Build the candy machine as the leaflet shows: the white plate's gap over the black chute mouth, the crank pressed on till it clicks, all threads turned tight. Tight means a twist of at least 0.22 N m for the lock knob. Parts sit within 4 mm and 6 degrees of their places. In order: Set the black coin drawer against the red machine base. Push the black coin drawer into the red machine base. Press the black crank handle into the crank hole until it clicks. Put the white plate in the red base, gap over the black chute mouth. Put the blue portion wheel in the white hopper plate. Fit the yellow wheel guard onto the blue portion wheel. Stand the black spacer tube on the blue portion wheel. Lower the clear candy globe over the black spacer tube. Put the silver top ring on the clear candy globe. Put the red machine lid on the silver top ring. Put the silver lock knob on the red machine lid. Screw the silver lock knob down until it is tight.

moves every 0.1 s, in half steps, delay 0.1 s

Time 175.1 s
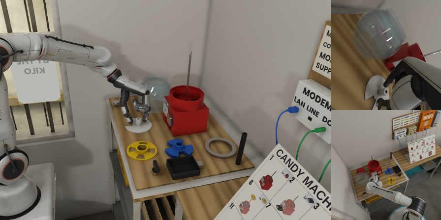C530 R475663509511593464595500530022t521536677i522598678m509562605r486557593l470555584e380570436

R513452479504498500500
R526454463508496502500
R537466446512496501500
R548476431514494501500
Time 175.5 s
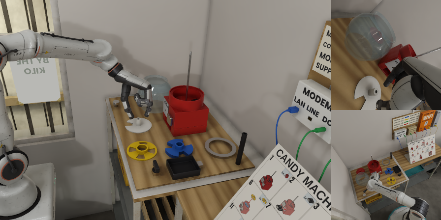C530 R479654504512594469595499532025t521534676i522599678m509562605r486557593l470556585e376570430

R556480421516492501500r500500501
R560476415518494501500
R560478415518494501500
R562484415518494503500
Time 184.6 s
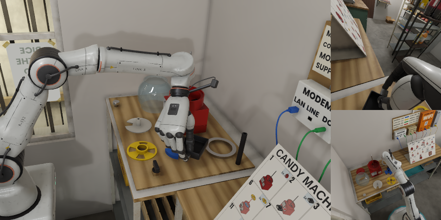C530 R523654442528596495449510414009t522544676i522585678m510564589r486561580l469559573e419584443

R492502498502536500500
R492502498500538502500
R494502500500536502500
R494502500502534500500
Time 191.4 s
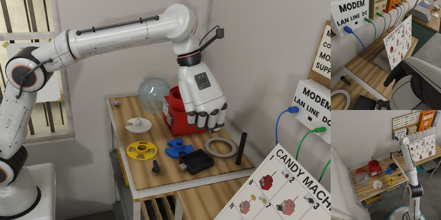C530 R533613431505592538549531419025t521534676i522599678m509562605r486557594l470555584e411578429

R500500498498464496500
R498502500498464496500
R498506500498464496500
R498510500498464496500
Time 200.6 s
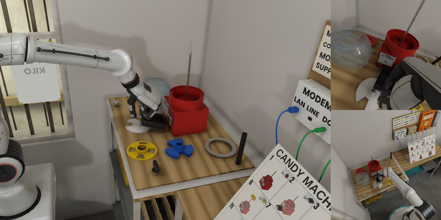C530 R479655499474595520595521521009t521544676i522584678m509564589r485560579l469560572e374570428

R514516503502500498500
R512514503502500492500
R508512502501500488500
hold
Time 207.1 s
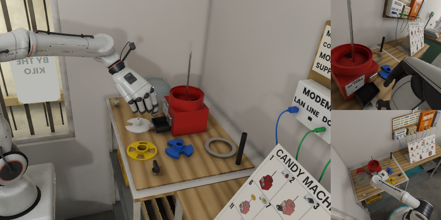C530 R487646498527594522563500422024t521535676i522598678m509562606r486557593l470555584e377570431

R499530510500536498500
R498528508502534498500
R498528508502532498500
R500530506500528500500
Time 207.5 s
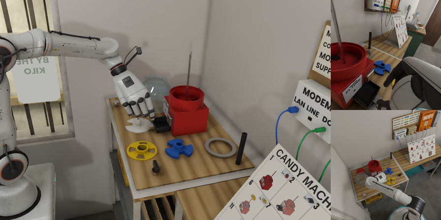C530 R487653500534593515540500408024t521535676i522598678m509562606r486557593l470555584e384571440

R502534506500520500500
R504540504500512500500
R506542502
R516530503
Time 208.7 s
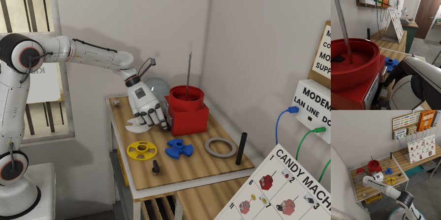C530 R502665506546588514530500405024t521535676i522598678m509562606r486557593l470555584e395576452

R506500500503500486500
R506502500505500486500
R506502500505500486500
R506502500503500488500
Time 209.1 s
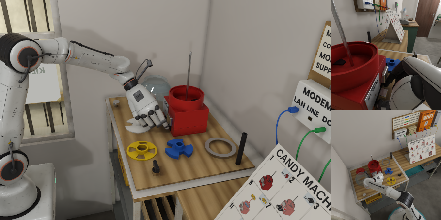C530 R504665506555582517530500404024t521535676i521598678m509562606r486557593l470555584e394575452

R508502502503498490500
hold
hold
hold
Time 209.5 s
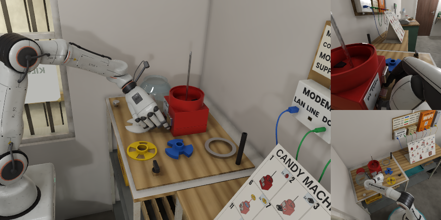C530 R505665506559579518530500404024t521535676i521598678m509562606r486557593l470555584e394575452

R496484496498498506500t500497500i500503500
R486470493495498514500t501490501i501510500
R479458485493500520500t500489501i501514500
R479458477493500522500t500492500i501512500
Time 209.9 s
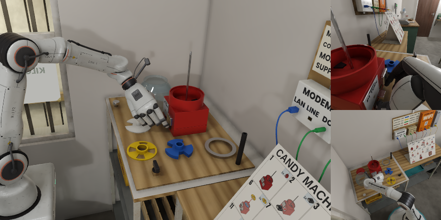C530 R502661505552584516530500404036t522527677i522607678m509562606r486557593l470555584e392574450

R484468459491498528500i500507500
R491480438490498533500i500499500
R496486428490500535500i499496500
R496488424488500537500
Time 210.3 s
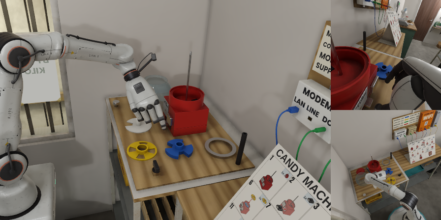C530 R498656493531594510530500405041t521524676i522611678m509562606r486557593l470555584e392573445

R496490422488500537500
R498492422488502537500
R498492422488502537500
R498492424488500537500
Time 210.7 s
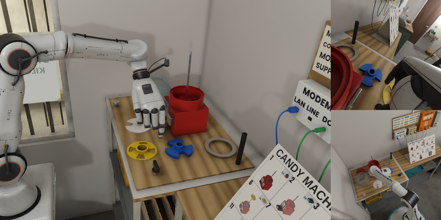C530 R496655476504600502530501405041t521524676i521609678m509562606r486557593l470555584e396574444

R498492424486500537500
R498494424486500537500
R498496422486500537500
R498496422488500535500
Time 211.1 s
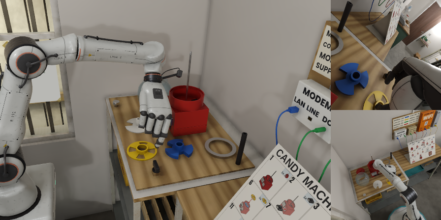C530 R495653459477597493530501405041t521524676i521609678m509562606r486557594l470555584e404576444

R498496424488500535500
R496496424486500537500
R496498428486500535500
R496498430488500533500
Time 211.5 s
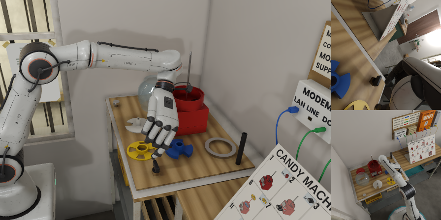C530 R493652443453587486530501405041t521524676i521609678m509562606r486557594l470555584e413580444

R497498446491500524500
R498498464493500516500
R497498482494500508500
hold
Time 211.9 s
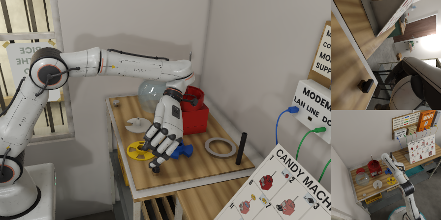C530 R492651434441579482530500404041t521524676i521609678m509562606r486557594l470555584e418583443

hold
hold
hold
R510510501
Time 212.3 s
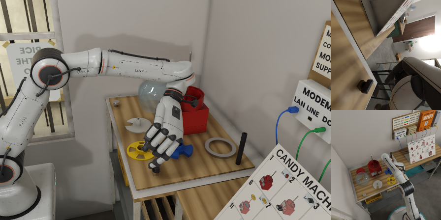C530 R492651434441579481530500405041t521524676i521609678m509562606r486557594l470555584e418583443

R522522503
R526530503500502502500
R526530503
R520530503
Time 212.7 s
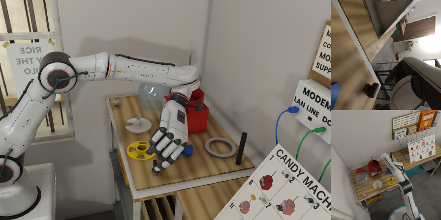C530 R497657435440578482529500404041t521524676i521609678m509562606r486557594l470555584e425587445

R510526501
R502524500
R500522498
R498514498
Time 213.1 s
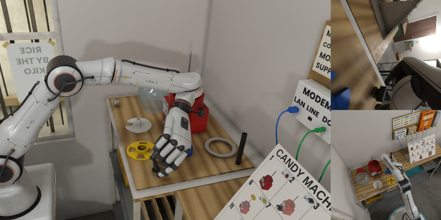C530 R499663436440578482529500404041t521524676i521609678m509562606r486557594l470555584e427589446

hold
hold
hold
R498498498t500503500i500497500
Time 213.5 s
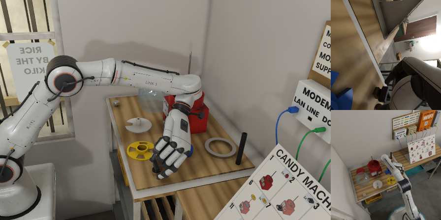C530 R499664436441578482529500404041t521524676i521609678m509562606r486557594l470555584e427589446

Rt500508500i500491500
Rt500512500i500488500
R498498498t500511500i500488500
Rt500510500i500494500
Rt500497500i500498500
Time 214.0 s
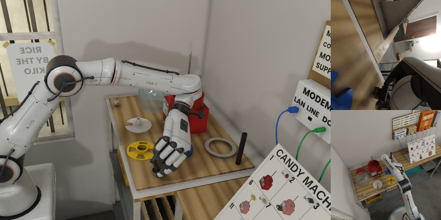C530 R499664435441578482529500404025t521533677i521598678m509562605r486557594l470555584e427589445

Rt501506498i501492498m500500499r500500499l500500499
Rt502514496i502485496m500499495r500500496l500500496
R498496498t502521495i503480495l501500496
R498480498m500500495r500500496l501501496
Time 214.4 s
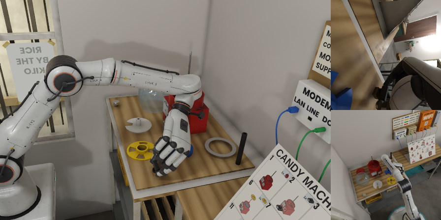C530 R499664435441578482529500404023t521534676i522596678m509561602r486557591l470556582e427589445

R498462500500502498500m500500495r500500496l501501496
R496458508502502494500t502520496r500500496
R493464518505500488500m500500496r500501496l500501497
R490476533507500480500m500500496r500501496l500501497
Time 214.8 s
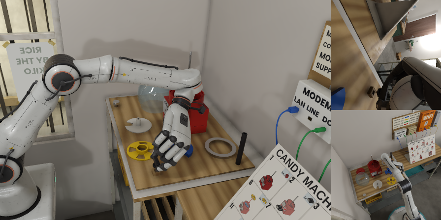C530 R499657437443580483528500404023t521534676i522596678m509561597r486557586l470557578e423586445

R486486543509500474500
R485494553510500469500m500500496r499501496l500501497
R485494557512500465500
R483494559512500461500m500501497r499502498l500501498
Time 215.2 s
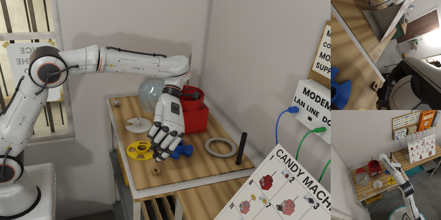C530 R497655447461591489529501404023t521535676i522596678m509561592r486558582l469558574e411579444

R483494557512500461500
R483494557514500463500m500502498r500502499l500501499
R483494559514500463500
R483496557514502463500
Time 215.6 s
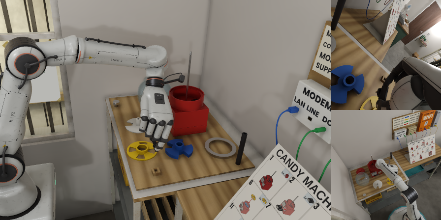C530 R495655461488599497529501404024t521535676i522596678m509563589r486560580l469559572e397574442

R483496557514502463500
R483496557514500463500
R483498557512500463500
R485500557512500463500
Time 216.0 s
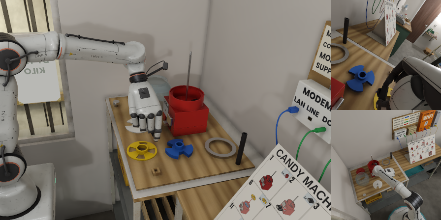C530 R493654474516598506529501404024t521535676i522596678m509564589r486561580l469560572e386571438

R485500559514500463500
R485500559514500465500
R485500557514500465500
R485502557514500463500
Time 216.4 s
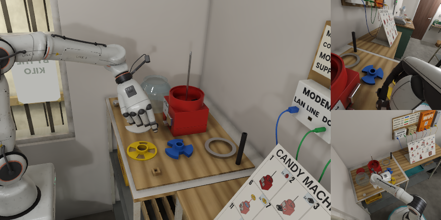C530 R492654488542589515529502404024t521535676i522596678m509564589r486561580l469560572e381571436

R485502557512500463500
R487502557512500465500
R489502555512500467500
R497504550511500471500
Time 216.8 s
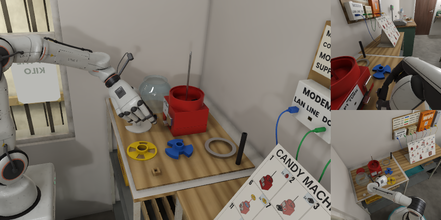C530 R490654501565573522530502405024t521535676i522596678m509564589r486561580l469560572e381571439

R506502544509500480500
R520500533505500490500
R527498525504498496500
R521498511502498498500
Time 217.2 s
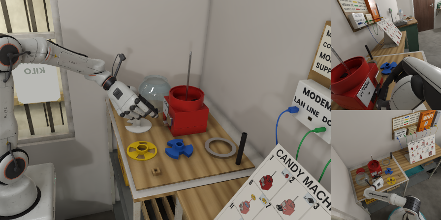C530 R493654511574562525530503405024t521535676i522596678m509564589r486561580l469560572e385572446

R506498502
hold
hold
R502498500500502502500
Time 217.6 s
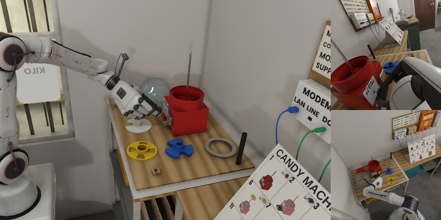C530 R494654512574562526530503405024t521535676i522596678m509564589r486561580l469560572e385572446

R504496502500502506500
R508496504
R510496501500502502500
R512500501
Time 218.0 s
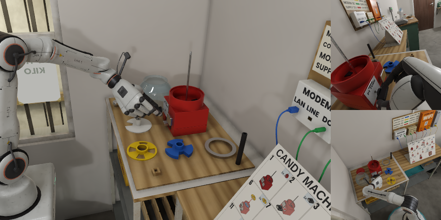C530 R496654513573564525529504404024t521535676i522596678m509564589r486561580l469560572e386573447

R510500501
R506498500
hold
hold
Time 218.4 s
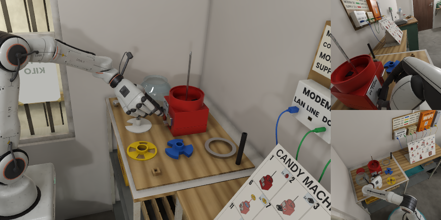C530 R497654513573564524528504404024t520535676i522596678m509564589r486561580l469560572e387573448

R496498496t504519496r500501499
R488498495
R484498493
R484498493
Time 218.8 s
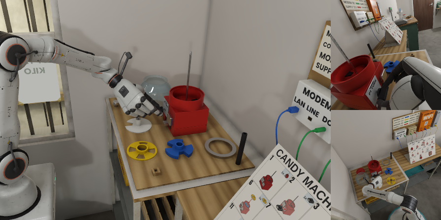C530 R495654513573564524529504404024t522535676i522596678m509564589r486561579l469560572e386573447

hold
hold
hold
R508502496
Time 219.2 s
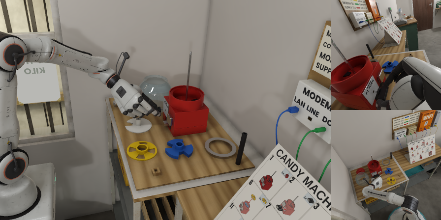C530 R494654512573564524529504404024t522535676i522596678m509564589r486561579l469560572e386573447

R516504495498498502500
R518502499
R514500501500500500500
R508498502
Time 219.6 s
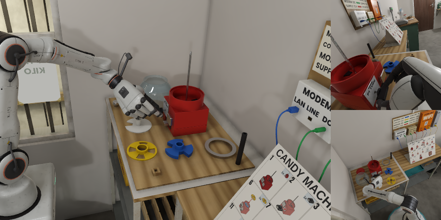C530 R497655512572565524529503404024t522535676i522596678m509564589r486561579l469560572e387573448

hold
hold
hold
R502500498t502527493i503474492
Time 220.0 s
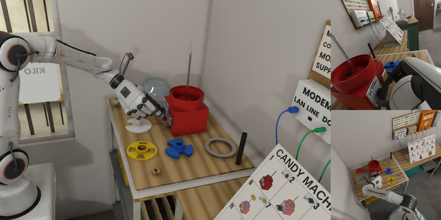C530 R498655512572565524529503404024t522535676i522596678m509564589r486561579l469560572e387573448

R506500500t502529492i503472491
R510502499t503530492i504470491
R508504500
R508504500
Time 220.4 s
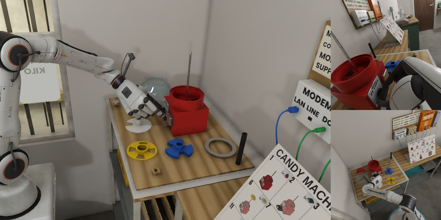C530 R499655513573564524529503404024t523534676i521595678m509564589r486561579l469560572e388573449

R508506500
R508506500
R510506501
hold
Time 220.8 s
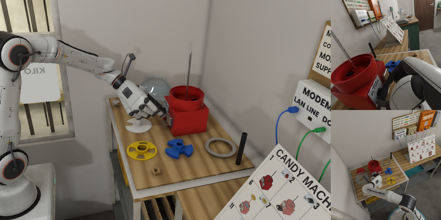C530 R500655513573564524529503404023t522535676i521595678m509564589r486561579l469560572e389574450

hold
Rt502530492
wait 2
R504502498
R502500498
R498498496
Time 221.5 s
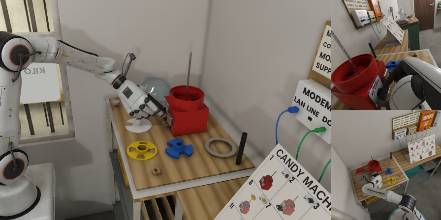C530 R500655513573564524529503404024t522534676i521595678m509564589r486561579l469560572e389574449

R496496496
R494496496t501531491
R492496494
hold
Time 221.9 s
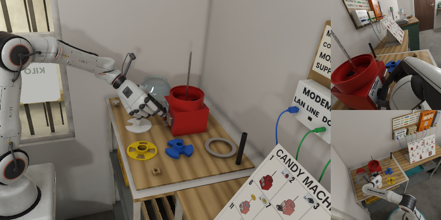C530 R500655513573564524529503404024t522534676i521595678m509564589r486561579l469560572e388574449

hold
Rt500516497i502485496
Rt500499500i500499500
Ri500501500
Rt500499500i500502500
Rt500499500i500502500
Rt500498500i500502500
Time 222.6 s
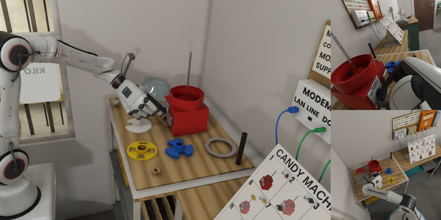C530 R499655513573565524529503404028t523531677i521597678m509564589r486561579l469560572e388573449

Rt499492500i500509500m500499506r500498505l501498504
Rt499494500m500499508l500498504
Rt499497500m500499508r500497510l501497508
Rm500500509r500499506l500499505
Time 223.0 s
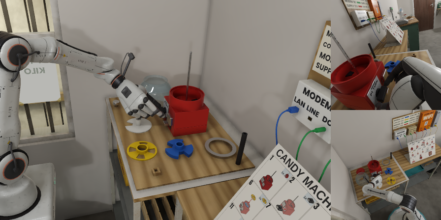C530 R499655513572565524529503404038t522525677i521606678m509563595r486559584l469557576e388573449

Rt500501500m500500508r500500505l501500505
Rt500501500m500500506r500500503l501500502
Rr500499504l501500502
Rm500500502l500500502
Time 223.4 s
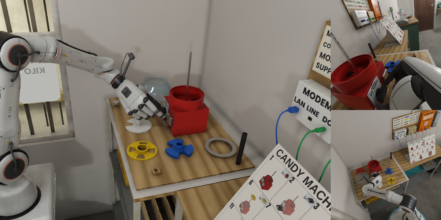C530 R499655513572565524529503404037t522526677i521607678m509562604r486558592l470556582e388573449

Rl500500502
Rl500499502
hold
R492494496t500506500i500494500l501499501
R478486491
R463478486500502502500t500506500i500494500
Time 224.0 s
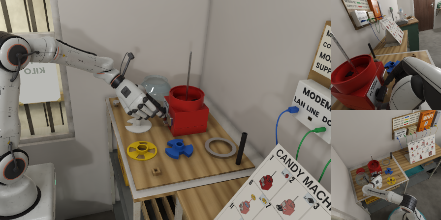C530 R496653512572565524529503404030t522531677i521602678m509562606r486557593l470555585e386573447

R451474485500504504500t500505500i500493500
R451478489498508508500t500504500
R460490494499514512500t500503499i500496499
R468498500499520516500t500510498i501490498m500500497r500500498l500501498
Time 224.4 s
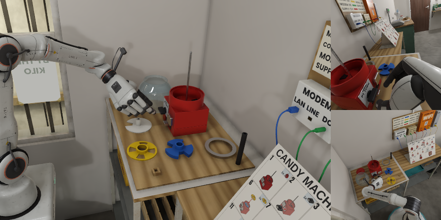C530 R487649510570568519523504403022t522536677i522596678m509562606r486557593l470555585e383572444

R468502504497524520500t500501500i499500500m499500500r500500501l500501500
R468504504497526522500t499499501r500500501l500500501
R468506504497526524500i499504501
R468506504497526524500
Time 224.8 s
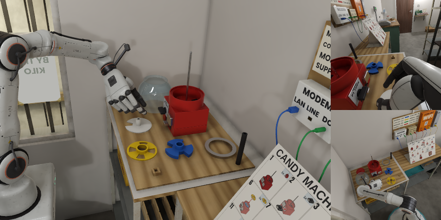C530 R479651510561579506504504400020t521537677i521595678m509562606r486557594l470556585e387574451

R468506504499526522500
R468506502499524522500
R472504501497522522500
R476504501499520518500i500501500
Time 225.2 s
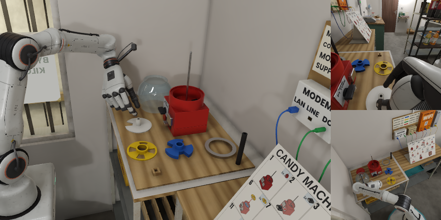C530 R471652510547588495486502401021t521537677i521595678m509562606r486557594l470555585e391577458

R484504501499514512500
R490502499498508508500
Ri501500500
hold
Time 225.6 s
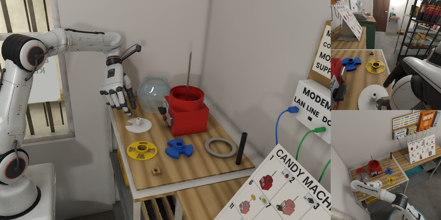C530 R468653510541591491478500402021t521537677i522596678m508562606r486557594l470555585e394579461

hold
R510508493
R522518491i499500500
R529524488
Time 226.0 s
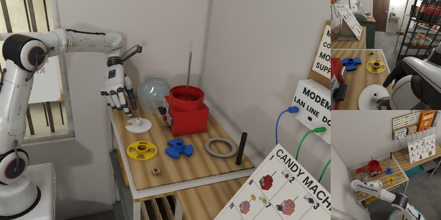C530 R471655510541591490478499402021t521537677i523595678m508562606r486557594l470555585e395579462

R527526489
R520528493
R510526495
R504524496502500498500
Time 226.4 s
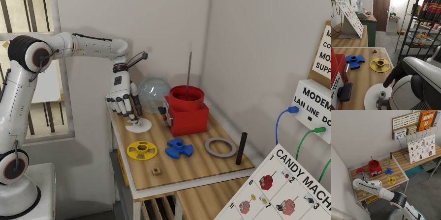C530 R475662508541591490478499402021t521537677i522596678m508562606r486557594l470555585e397580463

R500520496
R498510498
hold
hold
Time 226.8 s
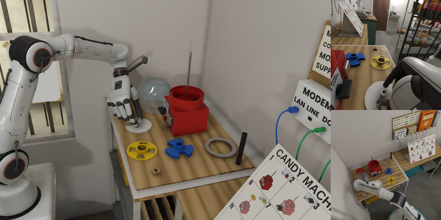C530 R476665508542590491478500402021t521537677i522596678m508562606r486557594l470555585e397580463

R500498498
Rt500504500i500496500
Rt500510500i500491500
Rt500513500i501487500
Rt500509500i501491500m499500500
